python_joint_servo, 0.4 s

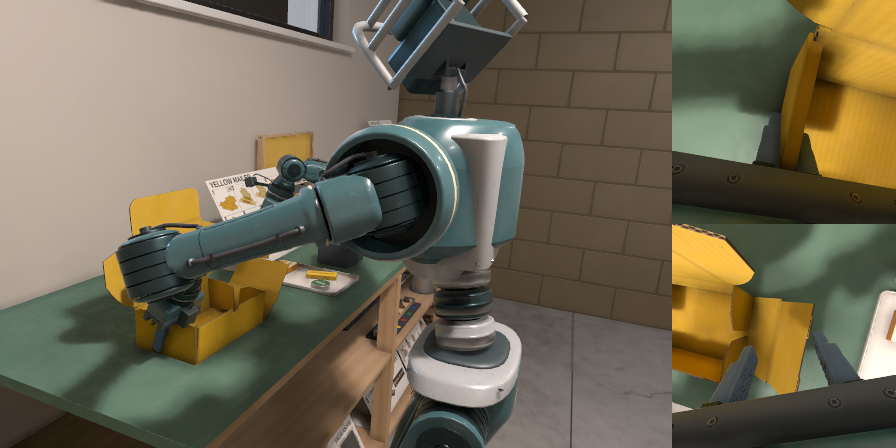R joints 57 51 -56 101 70 -78 22, 524 -224 156, 31 24 -92, 37 -92 -12, 62. L joints 68 30 -95 91 48 -65 70, 535 117 25, 40 -1 -92, -2 -100 0, 9. Torso joints 449. Base. Camera -160 870 526, 38 -89 -24, -91 -40 5
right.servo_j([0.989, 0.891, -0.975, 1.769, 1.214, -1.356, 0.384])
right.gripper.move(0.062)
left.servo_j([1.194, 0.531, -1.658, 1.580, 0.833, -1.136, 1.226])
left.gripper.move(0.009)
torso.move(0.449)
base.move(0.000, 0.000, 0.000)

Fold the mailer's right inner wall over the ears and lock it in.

right.servo_j([0.835, 1.044, -0.897, 1.768, 1.197, -1.164, 0.565])
left.servo_j([1.183, 0.527, -1.663, 1.572, 0.811, -1.122, 1.239])
left.gripper.move(0.000)
